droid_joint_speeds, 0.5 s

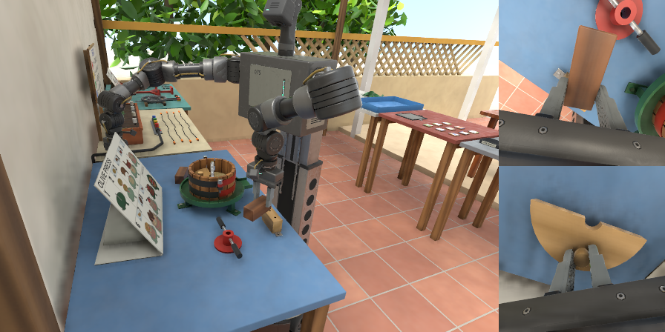R joints 88 44 -117 65 -62 10 98, 576 -477 880, 0 0 -100, -28 96 0, 20. L joints 103 33 -122 136 -65 -10 16, 373 236 961, 0 0 -100, 15 -99 0, 39. Torso joints 807. Base. Camera 978 794 1471, -63 -65 -43, -74 68 5

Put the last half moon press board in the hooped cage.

[0.36, 0.14, -0.04, 1.02, -0.16, -0.23, -0.43, 1.00, -0.01, 0.00, 0.00, -0.01, 0.00, -0.01, -0.01, 1.00, 0.004, 0.000, 0.000, 0.000]
